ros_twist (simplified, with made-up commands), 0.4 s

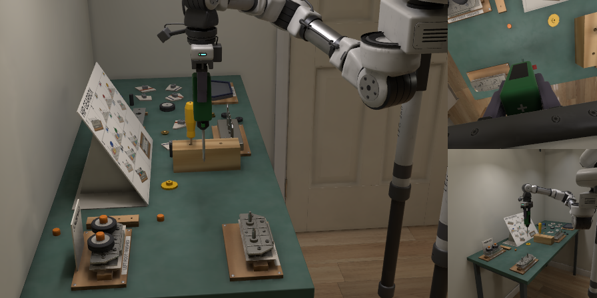R 664 -28 313, 2 1 -100, 0 -100 -1, 42. Base. Camera 713 1332 781, -7 -91 -41, -100 8 -1

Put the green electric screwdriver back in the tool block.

twist: {linear: {x: -0.015, y: -0.235, z: -0.037}, angular: {x: 0.00, y: 0.00, z: 0.03}}
gripper: {position: 0.032}
cmd_vel: {linear: {x: 0.000, y: 0.000}, angular: {z: 0.000}}
